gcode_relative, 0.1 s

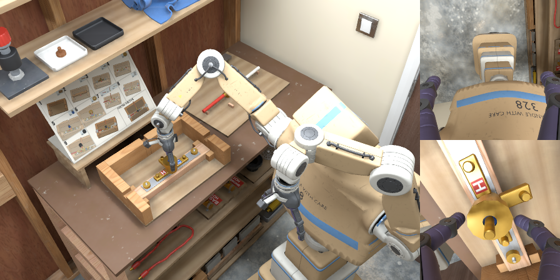R 311 -537 107, 0 0 -100, -33 -94 0, 64, tips 0 -41 146, 0 40 146. L 280 44 396, 0 0 -100, 0 -100 0, 126, tips 0 75 146, 0 -74 147. Base. Camera 793 502 1446, -37 -57 -74, -81 58 -4

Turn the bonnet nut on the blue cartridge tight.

T1 G91 G1 X0.3 Y-0.1 Z0.1 A0.0 B0.0 C0.0 S55.1
T1 M100 (thumb) 0.0 2.6 0.0
T1 M100 (index) 0.0 -2.6 0.0
